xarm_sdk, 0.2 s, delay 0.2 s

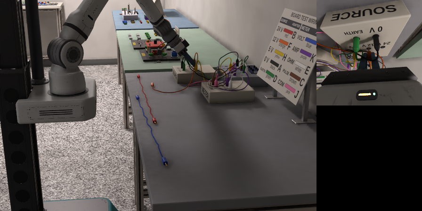R 632 302 83, 65 -3 -76, 5 100 0, 11. Base. Camera 218 -1826 590, 11 94 -32, 99 -12 -1
arm.set_servo_cartesian([632.3, 301.8, 83.5, -179.7, 40.8, 177.6])
arm.set_gripper_position(88)
base.move(0.0, 0.0, 0.0)

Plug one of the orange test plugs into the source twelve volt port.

arm.set_servo_cartesian([632.4, 301.9, 68.8, -179.7, 40.6, 177.6])
arm.set_gripper_position(2)
